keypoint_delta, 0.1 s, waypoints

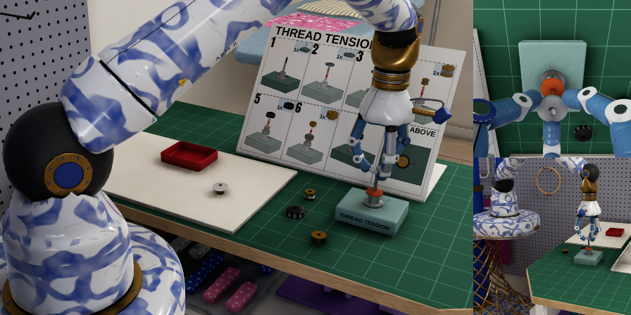R 260 447 931, 0 100 0, -86 0 -51, 25, tips 0 -20 147, 18 10 147, -19 11 146. Base. Camera 551, 1 42 91, 100 -2 0

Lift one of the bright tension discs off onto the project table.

R500477500487499492512499507t500502498i494498498m506497497 B500500500
